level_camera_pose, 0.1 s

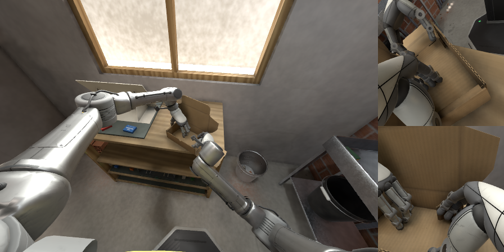R 43 573 448, -50 78 38, 60 0 80, 59, tips 13 15 134, 25 90 136, 6 91 135, -11 91 131. L -71 587 553, -13 99 11, -77 -17 61, 100, tips 9 7 134, 25 -109 136, 7 -109 135, -11 -109 132. Base. Head 3 45. Camera 1396, 0 71 71, 100 0 0
R511643362450578538560500580059t500500500i500500500m500500500r500500500 L482647388487599511423483561100t500500500i500500500m500500500r500500500 B500500500 E500500

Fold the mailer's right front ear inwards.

R518643357450578538559499580063t499496500i500501500 L482649388485598512423481561104m499491500r500499500
